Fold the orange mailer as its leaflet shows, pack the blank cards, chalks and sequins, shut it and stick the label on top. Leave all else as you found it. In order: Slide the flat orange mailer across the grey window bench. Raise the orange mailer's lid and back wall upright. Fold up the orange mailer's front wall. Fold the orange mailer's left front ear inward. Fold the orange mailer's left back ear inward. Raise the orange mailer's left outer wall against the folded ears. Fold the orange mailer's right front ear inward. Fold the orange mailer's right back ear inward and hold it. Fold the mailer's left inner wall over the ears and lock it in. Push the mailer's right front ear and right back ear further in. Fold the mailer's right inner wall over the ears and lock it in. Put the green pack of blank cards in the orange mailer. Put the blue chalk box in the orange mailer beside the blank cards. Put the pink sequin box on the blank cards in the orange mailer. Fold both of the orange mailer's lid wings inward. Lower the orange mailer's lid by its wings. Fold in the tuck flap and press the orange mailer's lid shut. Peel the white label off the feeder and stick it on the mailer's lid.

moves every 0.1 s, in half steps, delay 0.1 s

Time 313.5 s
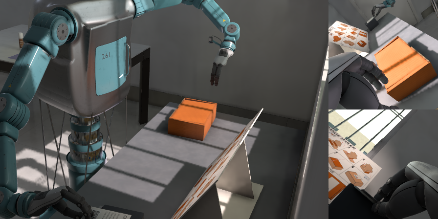C525 R460672455586546478545411489000t516541624i521555625m504555626e393637524 L562655660489599494528509596044t515483624i521423625m504424625e531576726

Rt501510496
hold
Ri499492497
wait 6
R500496500
R501484498
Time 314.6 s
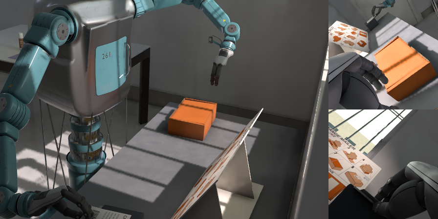C525 R461671455586546478545411489000t515541623i521554625m504554625e392637524 L562655660489599494528509596044t515483624i521423625m504424625e531576726

R504470498
R507458497
R508452498
R508448498
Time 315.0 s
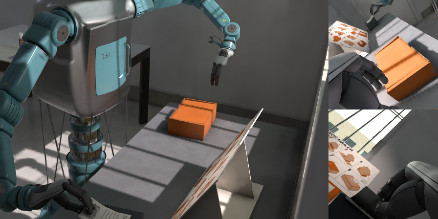C525 R462665454586547478545412488000t515542623i520553625m504553625e388635524 L562655660489599494528509596044t515483624i521423625m504424625e531576726

R507442500e469484505
R503432499
R500428500
R500432500
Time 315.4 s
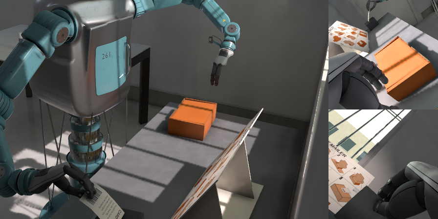C525 R463652454586547478545412488000t515542623i520553625m504553625e381631524 L562655660489599494528509596044t515483624i521423625m504424625e531576726

R502456501
hold
hold
hold
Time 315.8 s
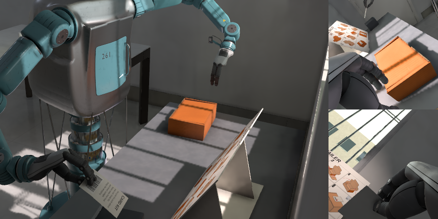C525 R463645454586547478545412488000t515542623i520553625m504553625e377627524 L562655660489599494528509596044t515483624i521423625m504424625e531576726

hold
hold
R498502499
hold
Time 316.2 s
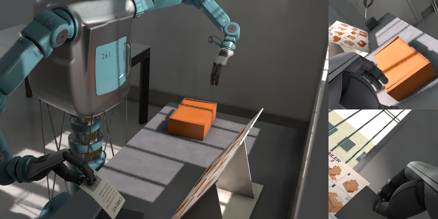C525 R463645454586547478545412488000t515542623i520553625m504553625e377627524 L562655660489599494528509596044t515483624i521423625m504424625e531576726

Rt500509497
hold
hold
Re497492498
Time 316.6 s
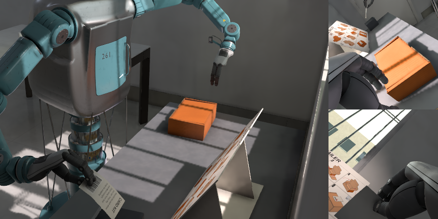C525 R463645454586547478545412488000t515542623i520553625m504553625e377627524 L562655660489599494528509596044t515483624i521423625m504424625e531576726

Re492476490
R499500502e489464484
Re491460480
R500500500e494460480
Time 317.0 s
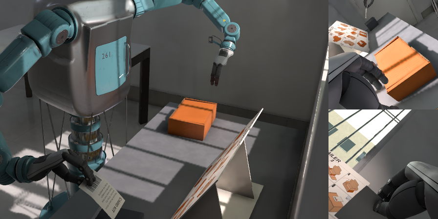C525 R463645454586547478545412488000t515542623i520553625m504553625e376623522 L562655660489599494528509596044t515483624i521423625m504424625e531575726

Re496458479
Re501460479
Re504458479
Re505458480
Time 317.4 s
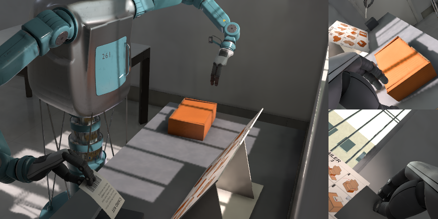C525 R463645454586547478545412488000t515542623i520553625m504553625e375613517 L562655660489599494528509596044t515483624i521423625m504424625e531576726

Re510460480
Re511460481
Re513462482
Re515468483
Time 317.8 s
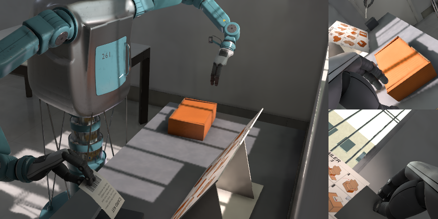C525 R463645454586547478545412488000t515542623i520553625m504553625e378605512 L562655660489599494528509596044t515483624i521423625m504424625e531576726

Re520468482
hold
Re513480489
hold
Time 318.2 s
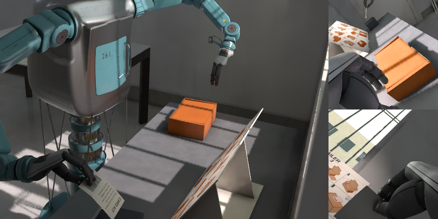C525 R463645454586547478545412488000t515542623i520553625m504553625e381600510 L562655660489599494528509596044t515483624i521423625m504424625e531576726

Re511484493
hold
hold
Re507492497
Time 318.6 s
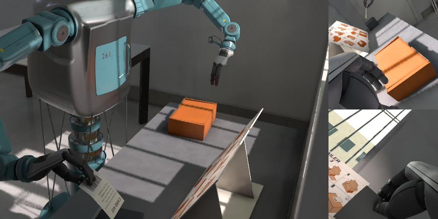C525 R463645454586547478545412488000t515542623i520553625m504553625e382598509 L562655660489599494528509596044t515483624i521423625m504424625e531575726

hold
hold
R519504542499498502500
R540500580497496501500
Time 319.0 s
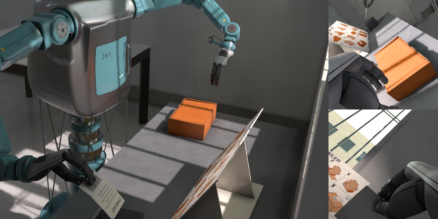C525 R464645457586547478545412489000t515542623i520553625m504553625e383596508 L562655660489599494528508596044t515483624i521423625m504424625e531575726

R551500601496494502500
R551500601495492501500
R549500600496492500500
R550498598497492501500
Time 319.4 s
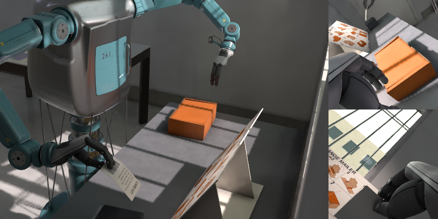C525 R475645478586547480546412494000t515542623i520553625m504553625e382591508 L562655660489599494528509596044t515483624i521423625m504424625e531575726

R552498599497492501500
R551498601495492501500
R549500600495492501500
R549500600496492500500e513530498
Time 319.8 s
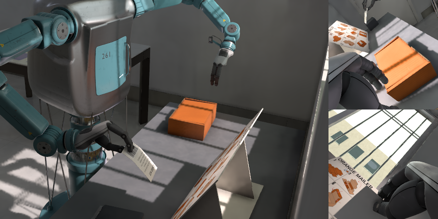C525 R486645499587547483547412499000t515542623i520553625m504553625e382594508 L562655660489599494528508596044t515483624i521423625m504424625e531575726

R550498598497494501500
R553496605496492500500
R551502606496492502500t499508497i500492497m501497499
R547504599497494501500
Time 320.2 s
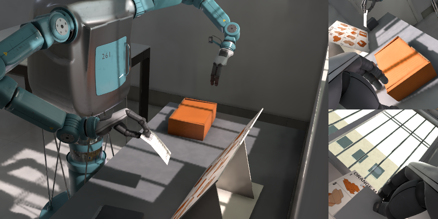C525 R496645519587547486548412503000t515542623i521553625m504553625e386603508 L562655660489599494528509596044t515483624i521423625m504424625e531575726

R549504600
R548504602
R548504602
R546506601
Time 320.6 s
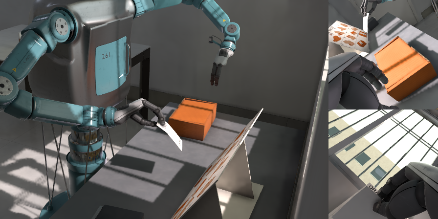C525 R507646540587547486548412504000t515542623i521553625m505553625e394619511 L562655660489599494528508596044t515483624i521423625m504424625e531575726

R546506601
R546506601
R546506601
R546506601
